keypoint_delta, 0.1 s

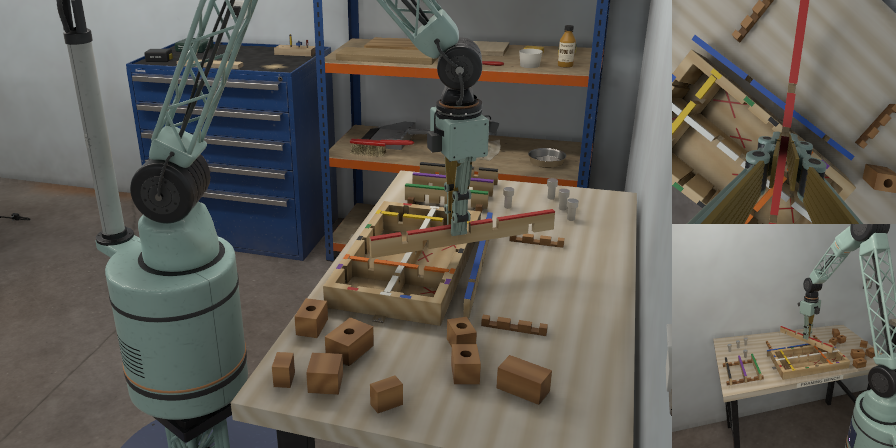R 228 707 1444, 1 100 0, 22 -1 -98, 11. Base. Camera 1682, -2 44 90, 100 4 0

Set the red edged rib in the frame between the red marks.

R467500515493500488500500514 B500500500
